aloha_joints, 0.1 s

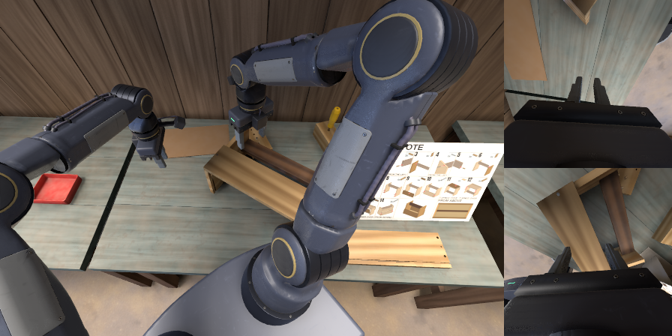R joints 15 10 6 108 -24 61 2, 391 -321 311, -1 0 -100, 0 -100 0, 66. L joints -20 65 28 62 -43 76 -70, 529 -87 248, -1 1 -100, -84 55 1, 22. Torso joints 591. Base. Head -38 56. Camera 30 -45 833, 44 -34 -83, -61 -79 0
[-0.341, 1.130, 0.486, 1.084, -0.753, 1.321, -1.214, 0.20, 0.262, 0.180, 0.097, 1.886, -0.420, 1.059, 0.043, 0.60, 0.591, 0.000, 0.000, 0.000, -0.655, 0.977]

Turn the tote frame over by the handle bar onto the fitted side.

[-0.382, 1.218, 0.503, 0.969, -0.782, 1.344, -1.375, 0.20, 0.264, 0.180, 0.097, 1.886, -0.418, 1.059, 0.039, 0.60, 0.591, 0.000, 0.000, 0.000, -0.653, 0.977]
